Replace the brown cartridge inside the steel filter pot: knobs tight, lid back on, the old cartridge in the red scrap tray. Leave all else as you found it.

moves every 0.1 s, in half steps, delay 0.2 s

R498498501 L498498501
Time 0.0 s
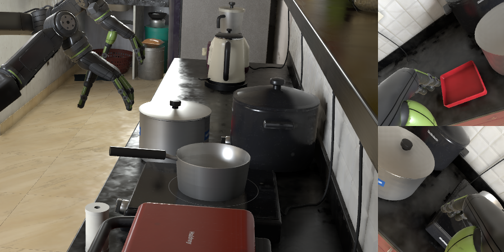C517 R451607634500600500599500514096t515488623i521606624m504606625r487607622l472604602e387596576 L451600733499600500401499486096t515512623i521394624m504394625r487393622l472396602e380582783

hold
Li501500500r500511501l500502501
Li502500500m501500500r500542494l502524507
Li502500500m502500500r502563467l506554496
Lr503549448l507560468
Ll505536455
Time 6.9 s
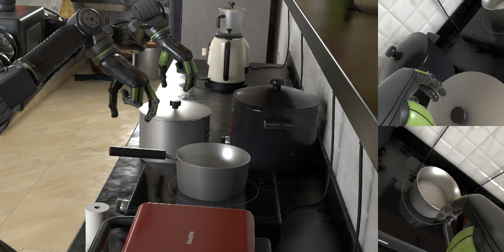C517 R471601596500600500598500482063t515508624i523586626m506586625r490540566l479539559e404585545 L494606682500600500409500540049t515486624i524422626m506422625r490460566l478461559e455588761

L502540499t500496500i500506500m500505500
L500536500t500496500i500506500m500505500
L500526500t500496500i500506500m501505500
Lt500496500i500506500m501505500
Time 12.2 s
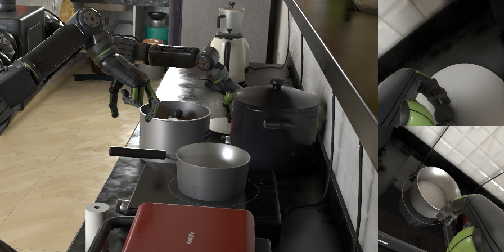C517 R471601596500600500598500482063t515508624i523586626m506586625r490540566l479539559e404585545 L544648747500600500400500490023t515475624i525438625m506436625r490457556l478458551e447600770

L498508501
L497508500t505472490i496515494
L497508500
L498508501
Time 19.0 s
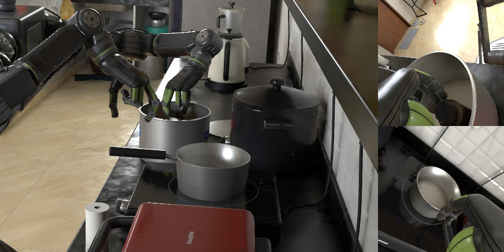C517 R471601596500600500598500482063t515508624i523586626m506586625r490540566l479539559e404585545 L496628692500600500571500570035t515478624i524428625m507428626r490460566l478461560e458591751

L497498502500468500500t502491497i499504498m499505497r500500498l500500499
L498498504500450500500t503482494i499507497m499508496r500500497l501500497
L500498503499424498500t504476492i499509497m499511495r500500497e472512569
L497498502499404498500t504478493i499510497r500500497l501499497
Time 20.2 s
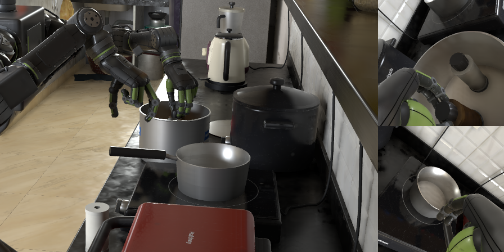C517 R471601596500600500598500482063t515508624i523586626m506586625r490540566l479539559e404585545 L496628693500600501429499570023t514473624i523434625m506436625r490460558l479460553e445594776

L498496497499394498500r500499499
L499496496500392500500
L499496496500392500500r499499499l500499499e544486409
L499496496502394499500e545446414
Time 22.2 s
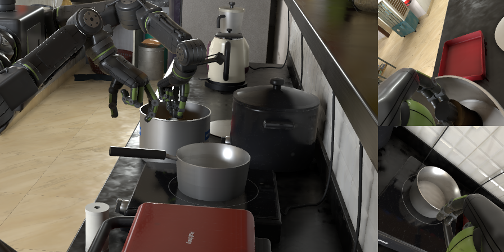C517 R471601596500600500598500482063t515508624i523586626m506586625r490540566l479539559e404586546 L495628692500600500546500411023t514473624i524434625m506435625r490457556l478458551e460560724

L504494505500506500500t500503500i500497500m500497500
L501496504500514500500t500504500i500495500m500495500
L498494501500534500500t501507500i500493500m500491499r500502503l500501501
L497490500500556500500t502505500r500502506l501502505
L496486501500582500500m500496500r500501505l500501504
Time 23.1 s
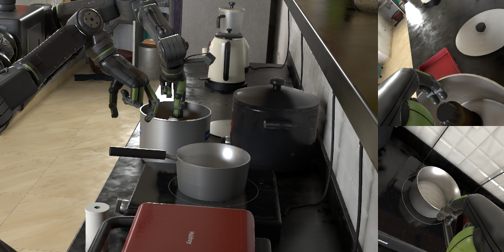C517 R471602595500600500598500482063t515508624i523586626m506586625r490540566l479539559e404586546 L496625692500600500485500401041t515482624i524426625m506426625r490459561l478460556e458553731

L498510501500616500500r500500502
L497512502500616500500r500500502l500500501e477500595
L497506502500616500500r500500502e469504598
L497500502500612500500
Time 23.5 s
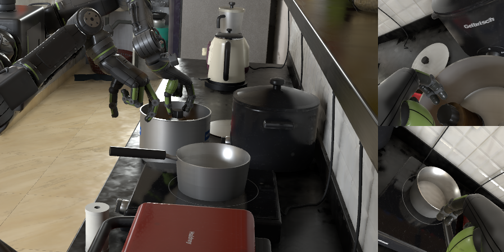C517 R471601596500600500598500482063t515508624i523586626m506586625r490540566l479539559e404586546 L496626693500600500415500447041t515481624i524426625m506425625r490459564l479461558e455549748

L497500502500608500500e466514581
L500500503500594500500
L500498503498576501500
L500498503500564503500
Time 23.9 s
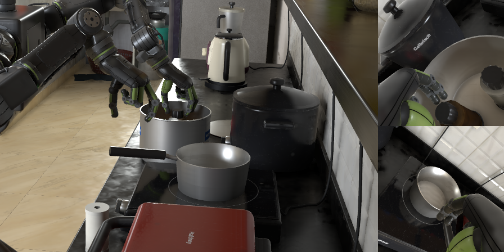C517 R471601596500600500598500482063t515508624i523586626m506586625r490540566l479539559e404586546 L496627693500600501404500528041t515481624i524426625m506425625r490459566l479462559e448550767

L501500504500562500500
L501498502499560498500
L501498502500560500500e505568524
L500498503500562500500e512590516
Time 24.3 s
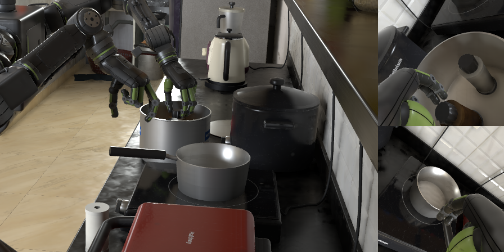C517 R471601596500600500598500482063t515508624i523586626m506586625r490540566l479539559e404586546 L496627693500600501431499572041t515481624i524426625m506425625r490459566l479462559e445553773

L498500504500564500500e514594505
L497498502500578500500e524600482
L497500502501592502500e529586458
L500500503501602502500
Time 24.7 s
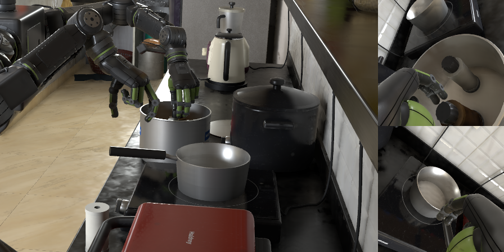C517 R471602596500600500598500482063t515508624i523586626m506586625r490540566l479539559e404586545 L496627693500600500469500595041t515481624i524426625m506425625r490459566l479462559e447569776

L500498500500610500500
L497498500500600500500
L497496500502578499500
L498496501502548499500
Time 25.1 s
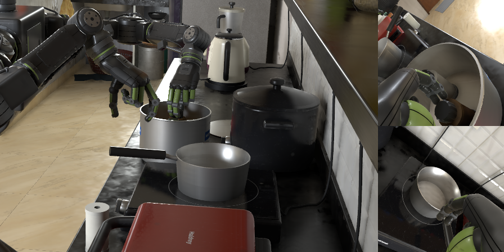C517 R471601596500600500598500482063t515508624i523586626m506586625r490540566l479539559e404586546 L496627693500600499549501587041t515481624i524426625m506425625r490459566l479462559e456582759

hold
hold
hold
L498498501502500499500
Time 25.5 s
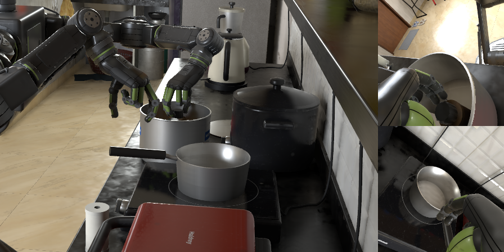C517 R471601596500600500598500482063t515508624i523586626m506586625r490540566l479539559e404586546 L496627693500600500572500570041t515481624i524426625m506425625r490459566l479462559e458582753

hold
Lt500492500i500508500m500508500
L497500500500498500500t500488500i500511500m500512500
L497500500500496500500t500489500i500511500m500512500
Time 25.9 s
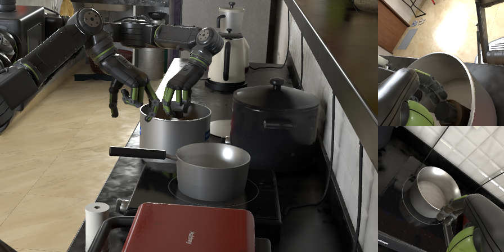C517 R471601596500600500598500482063t515508624i523586626m506586625r490540566l479539559e404586546 L496627693500600500572500570041t515481624i524426625m506425625r490459566l479462559e458582753

L498500501500492500500t500497500i499500500m500500499
L498500501500482500500t501492497i499502499m500501498r500500499l500499499
L498500501499466498500t502484495i499506498m500505497r500500497l501499498e488496537
L498498501499446498500t502487496l501499497
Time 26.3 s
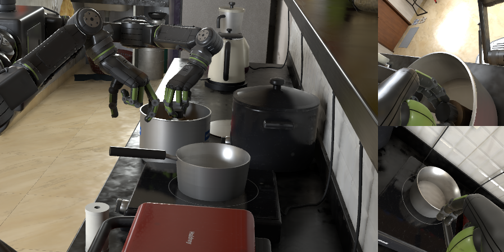C517 R471601596500600500598500482063t515508624i523586626m506586625r490540566l479539559e404586546 L496627692500600501568500573026t515474625i524433626m506433625r490459566l479461559e458582754

L497496502499420498500m500504499r500500497
L497496502499402498500m500503499r500500497l500500498
L498496501499400498500t502487497i498507498m500504499r500500497l500500498e463484570
L498496501499406498500t503484495i498508497m500505498r500500497l500500498e468462557
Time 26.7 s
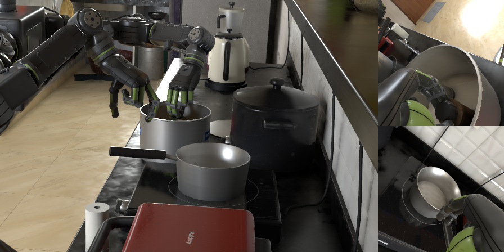C517 R471601596500600500598500482063t515508624i523586626m506586625r490540566l479539559e404586545 L496627692500600501527499596023t514472624i524433625m506435624r490459562l479460556e452581769

L498496501499414498500t503482495i498509497m500506498r500499497l500499498
L500496500497420500500l500499498
L499496498497422500500t503481494i499511497m500508497r500499498l500499498e490456510
L499496498499424498500m500507498r500499498l500499498
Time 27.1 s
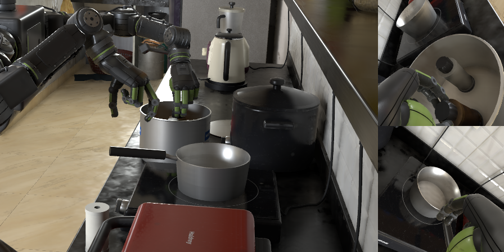C517 R471601596500600500598500482063t515508624i523586626m506586625r490540566l479539559e404586545 L496627693500600502468499595023t514472624i523433625m506435624r490459559l479460554e447576777

L499496498499424498500
L500496500499422498500
L500496500499412498500t505480494r499499499e524484462
L502496499500402500500
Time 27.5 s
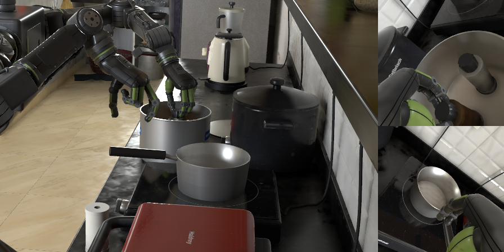C517 R471601596500600500598500482063t515508624i523586626m506586625r490540566l479539559e404586546 L496628693500600500423500564022t513472624i524434625m507436625r490458557l478459551e446569777

L502496499500394500500
L502496499502392499500e543492410
L500496500502390499500
L500496500502390499500t506480494
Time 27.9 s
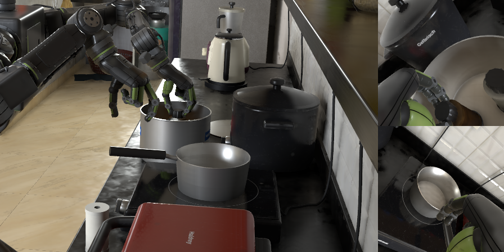C517 R471601596500600500598500482063t515508624i523586626m506586625r490540566l479539559e404586546 L496628693499600500400499500022t513472624i524434625m507436625r490457556l478458551e452567767

L498496501500392500500e524484402
L497496502500392500500e514460399
L497496502503392500500e507460402
L497496502501392502500e500466407
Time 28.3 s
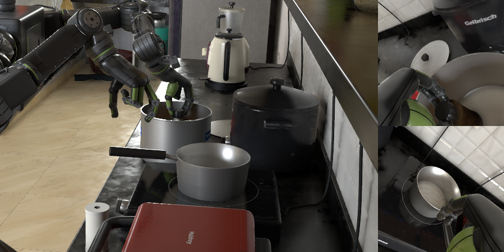C517 R471602596500600500598500482063t515508624i523586626m506586625r490540566l479539559e404586546 L496628692500600499430500429022t514472624i524434625m507435625r490457556l478458551e459566748

L498496504500392500500e496474418
L498496504500396500500e498498434
L498496504500414500500t506480494
L498496504498440501500
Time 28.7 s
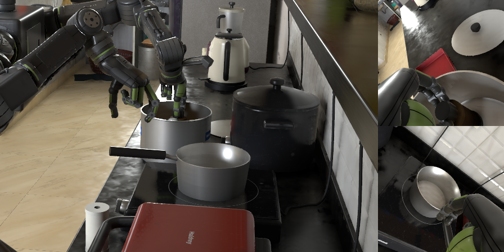C517 R471602595500600500598500482063t515508624i523586626m506586625r490540566l479539559e404586546 L496627692501600500510500401022t514472624i524434625m507436625r490457556l478458551e459558726

L496496505498468501500
hold
hold
L497496502t505480494m499506498
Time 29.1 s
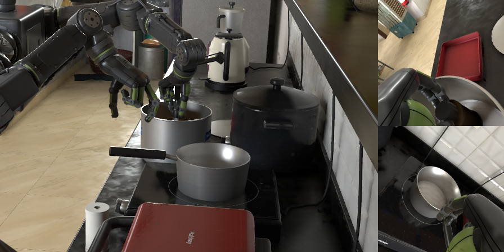C517 R471602596500600500598500482063t515508624i523586626m506586625r490540566l479539559e404586546 L496627692501600500546500411022t515473624i524434625m507436625r490457556l478458551e460561724

L500496503t502490498i499505499m500503499
L501494504501502502500t500501500i500499500m501500500
L501494504501506502500t500502500i500498500m501498500e502508496
L500496503501514502500t500504500i500496500m500496500
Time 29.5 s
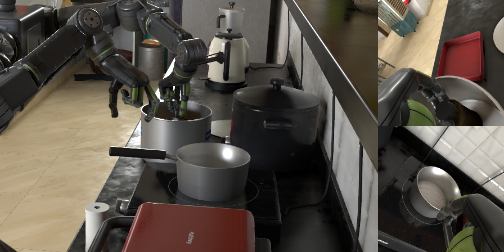C517 R471601596500600500598500482063t515508624i523586626m506586625r490540566l479539559e404586546 L496627692501600500546500411023t516473624i524434625m506436625r490457556l478458551e460561724

L498494501500536503500t500507500i500492500m500490500r500501502l500501502
L498488501498560501500t500507500i500494500m499490500r500501504l500501503
L496486501500586500500t500504500m500494500r501503505l501503504
L497488502500604500500t500501500m500499500r500501506l501501505
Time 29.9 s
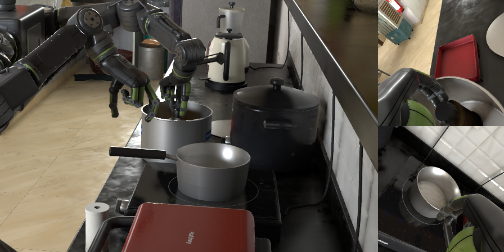C517 R472602596500600500598500482063t515508624i523586626m506586625r490540566l479539559e404586546 L497627693500600501533501406033t515478624i524429625m507431625r490458556l478459551e460561725

L498490501501614502500
L500494503501616502500r500499503l500499503
L498502501500616500500r500500502l500500502e482476579
L498510501500616500500
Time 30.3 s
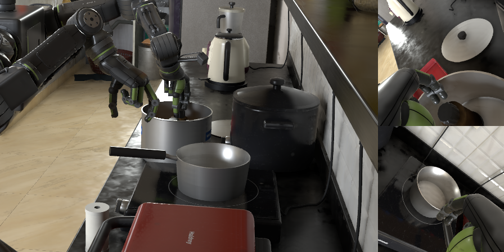C517 R471601596500600500598500482063t515508624i523586626m506586625r490540566l479539559e404586546 L497625693500600500463500407042t515482624i524426625m507425625r490460563l478461557e458554736

L497510502501616502500r500501501e475498594
L497506502501616502500e469504596
L498502501500610500500r500500501
L500500503500604500500e468514577
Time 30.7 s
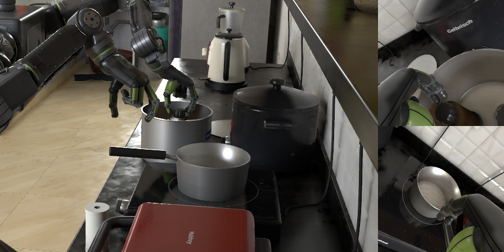C517 R471601596500600500598500482063t515508624i523586626m506586625r490540566l479539559e404586546 L497626692500600501405500468041t515482624i524426625m507425625r490460565l478461559e454551754

L500498503500590500500
L500498503498574501500
L500500503498566501500
L501498502498564501500
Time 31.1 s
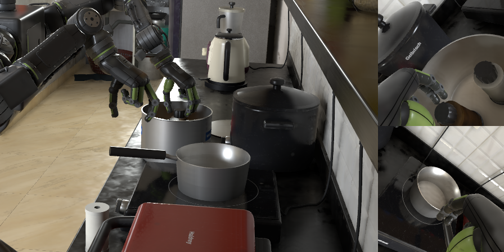C517 R471601596500600500598500482063t515508624i523586626m506586625r490540566l479539559e404586545 L497627692500600502410500543041t515482624i524426625m507425625r490460566l478461559e447553770

L501498502500564500500e500540517
L500498503500564500500e506570518
L497500502500564500500e510590513
L498500504500570500500e516598495
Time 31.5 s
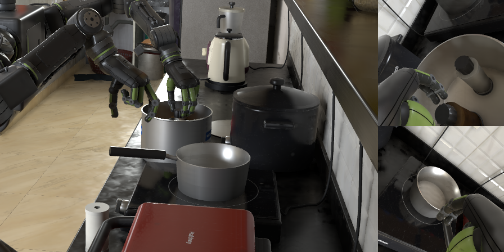C517 R471602596500600500598500482063t515508624i523586626m506586625r490540566l479539559e404586545 L497627692500600501445499583041t515482624i524426625m507425625r490460566l478461559e446562776

L498500504501582502500e524596469
L497500502501594502500
L497498500500606500500
L497498500500610500500
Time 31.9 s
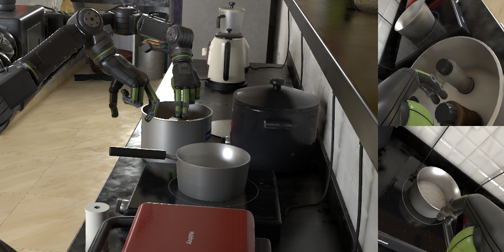C517 R471601596500600500598500482063t515508624i523586626m506586625r490540566l479539559e404585545 L497627693500600501497499600041t515482624i524426625m507425625r490460566l478461559e451580771

L496498498500594500500e540494407
L497498500502568499500
L498496501502538499500
L498496504
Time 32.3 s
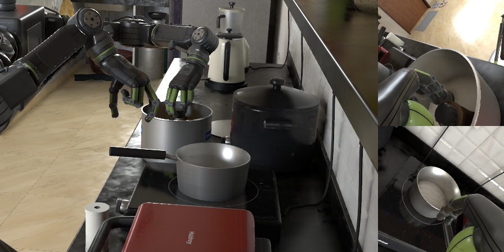C517 R472602596500600500598500482063t515508624i523586626m506586625r490540566l479539559e404586545 L497627692500600499563501577041t515482624i524426625m507425625r490460566l478461559e458581754

hold
L498498504502500499500
Lt500494500i500505500m500505500
L501500502t500488500i500511500m500511500
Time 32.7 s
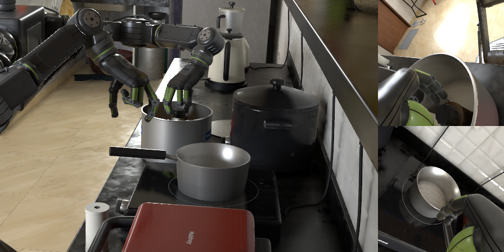C517 R471601596500600500598500482063t515508624i523586626m506586625r490540566l479539559e404586546 L497627692500600500571500570041t515482624i524426625m507425625r490460566l478461559e459581752

L504502502502496499500t500489500i500511500m500511500
L502500503502492499500t500501500i500505500m500505500
L500500503500486500500t500496498i499499499m500499499r500500499e495492514
L500500503500468500500t501487496i498503498m499502497r500500497l501500498
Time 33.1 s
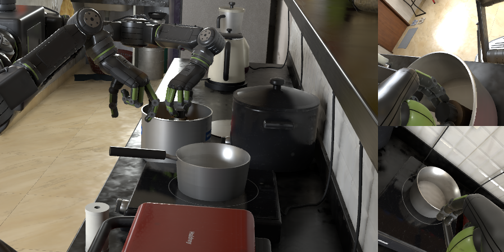C517 R471601596500600500598500482063t515508624i523586626m506586625r490540566l479539559e404586545 L497627692500600501571499571026t515475625i524434625m507434625r490460566l478461559e459581752

L500498503499448498500t502480494i498506498m499506497
L500498503499424498500t501486496m499505498r500500497l501499497
L498498501499406498500t501489498m500505499r500500497
L498498501498400497500r500500497l500500498e462484576
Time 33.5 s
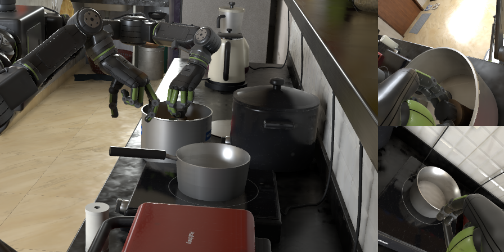C517 R471602596500600500598500482063t515508624i523586626m506586625r490540566l479539559e404586546 L498627693500600502553498585024t515473623i524433625m506433624r490460564l479461558e457580758

Re500498500 L500496500498404497500r500500497l500500498e464460562
L501498502496412498500t501486496m500506498l500500498
L501498502497420500500t501484496i499508498m500507498r500499497l500499498
L501498502497424500500t501481494i499509497m500507497l500499498e488456511
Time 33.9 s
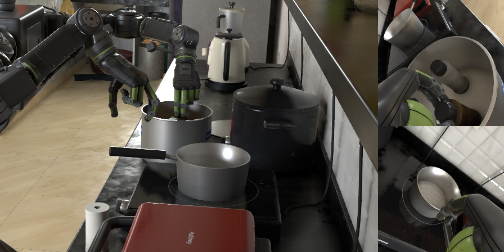C517 R471601596500600500598500482063t515508624i523586626m506586625r490540566l479539559e404585545 L497627693501600502486498599025t515473624i523434625m506434624r490460560l479460555e449576774

L501498502499426498500i499509498r500499498l500499498e494468505
L501498502499426498500r500499498e502494496
L501496502499424498500
L501496502499414498500
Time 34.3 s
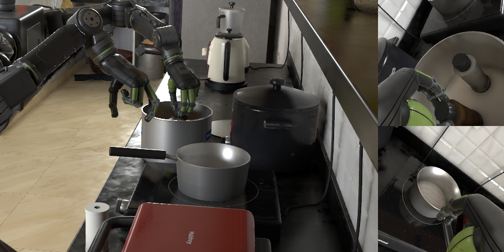C517 R471601596500600500598500482063t515508624i523586626m506586625r490540566l479539559e404586545 L497627693500600501435499576024t515473624i524434625m507434624r490459557l478459552e446568777

L501498502499404498500t502482495r499498499
L500498503499396498500
L500496503500392497500e541496419
L500496503502390499500
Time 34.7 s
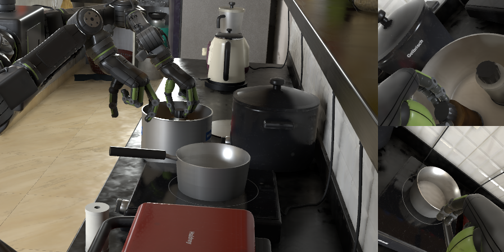C517 R471601596500600500598500482063t515508624i523586626m506586625r490540566l479539559e404586546 L497627693500600500403500525024t514473624i524435625m507434624r490458556l478459551e450568772

L500498503500392500500e535498404
L497498502500392500500e527482400
L497498502501390502500t505481495e517462397
L497498502501390502500e509456398
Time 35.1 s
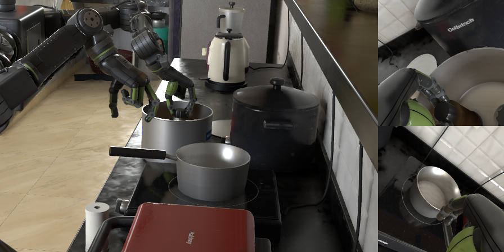C517 R471602596500600500598500482063t515508624i523586626m506586625r490540566l479539559e404586546 L497627693500600500414500449024t513473624i524435625m507434624r489457556l478458551e458568755

L495498504502392499500e501458404
L495498504500392500500e499478416
L497498502500394500500e499498426
L497498502500412500500
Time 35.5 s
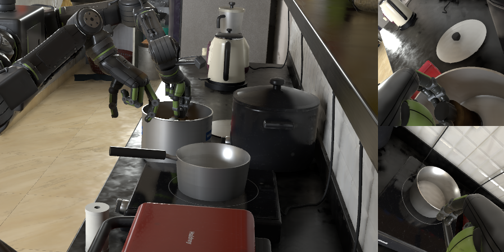C517 R471602595500600500598500482063t515508624i523586626m506586625r490540566l479539559e404586546 L497627693501600501476501403024t514473624i524435625m507434624r489457556l478458551e460560734

L496498501500434500500e504540479
L495498504498460501500
Lt503484496m499507498
Lt503482495i498509497m499508498
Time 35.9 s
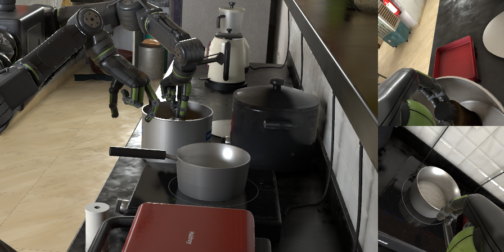C517 R471602596500600500598500482063t515508624i523586626m506586625r490540566l479539559e404586546 L498627693501600501540501408023t515473624i524434625m507434624r489457556l478458551e460563724

hold
Lt503484496i499507498m500506498
L497498502500502500500t501493498i500503499m500502499
L498498504t500501500i500499500m500499500
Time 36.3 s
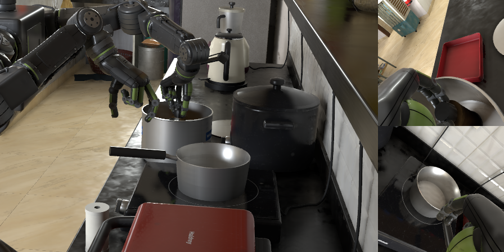C517 R471601596500600500598500482063t515508624i523586626m506586625r490540566l479539559e404585545 L497627693500600501546501411024t516473624i524435625m506435625r489457556l478458551e460564724

L500498503500508500500t500503500i500497500m500497500
L500498503500514500500t500504500i500495500m500495500
L498494501500532500500t500506500i500493500m500492500r500502504l500501502
L497490502500554500500i500494500r500501503l501502505e495468514
L497488502500580500500t500503500r500502507l500501504e494458525
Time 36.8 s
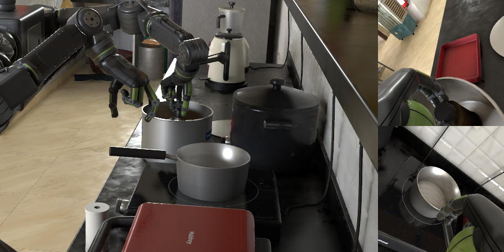C517 R471601596500600500598500482063t515508624i523586626m506586625r490540566l479539559e404585546 L498627693500600501542501409030t515477624i524431625m506432625r489457556l478458551e460564725

L498488504501602502500r500500504e490454543
L500490503501614502500r500500503l500500502e488458557
L500494503501616502500m501499501r500500502e485464569
L500502503501616502500r500500502l501500502
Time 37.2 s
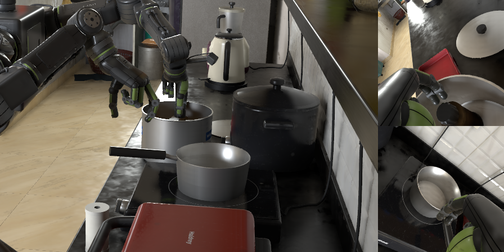C517 R471602596500600500598500482063t515508624i523586626m506586625r490540566l479539559e404586546 L498625693500600501487501401040t515481624i524426625m506426624r490459562l478460556e459556731

L500508503500616500500m500499501r500500502
L498510501500616500500l501500501e475494594
L497506502501616502500r500501501l500500501e469500596
L497502502501610502500
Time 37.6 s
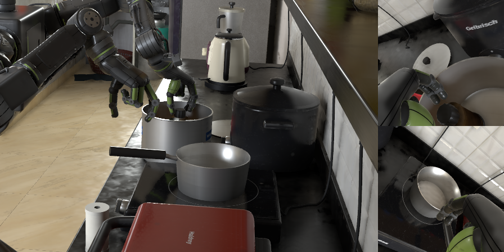C517 R471601596500600500598500482063t515508624i523586626m506586625r490540566l479539559e404586546 L498626693500600501416501446041t515482624i524426625m507425626r490459565l478460558e455551748

L500500503498604501500r500501501l500501501e467514580
L500498503498594501500
L501496502498578501500
L501498502498566501500
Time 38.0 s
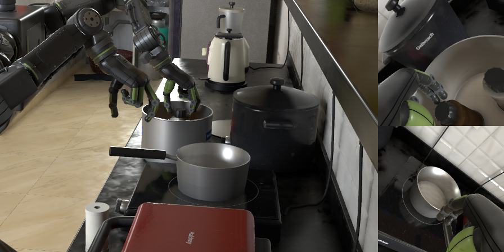C517 R471601596500600500598500482063t515508624i523586626m506586625r490540566l479539559e404586545 L498627693500600502403500524041t515482624i524425625m506425626r490460566l478460559e449552767

L501498502498562501500
L500498503500562500500
L500498503500562500500e506562518
L498500501500564500500e511588514
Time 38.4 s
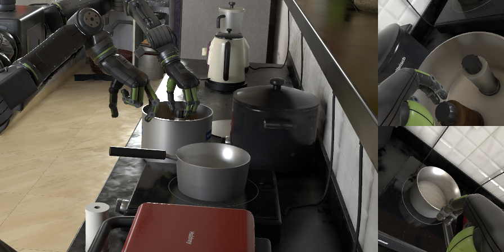C517 R471601596500600500598500482063t515508624i523586626m506586625r490540566l479539559e404586545 L498627693500600501429499570041t515482624i524425625m506425626r490460566l478461560e446555773

L500500503500568500500e514596502
Re500500500 L500500503501580502500e523600478
L498498501501592502500e531584452
L497500502501602502500
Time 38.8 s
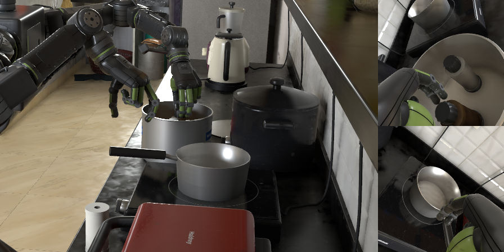C517 R471601596500600500598500482063t515508624i523586626m506586625r490540566l479539559e404585545 L498627693500600501476499597041t515482624i524425625m506425626r490460566l478461560e449576774

L497498500500612500500
L496496498500600500500
L496498498502576499500e531488419
L498496501502546499500
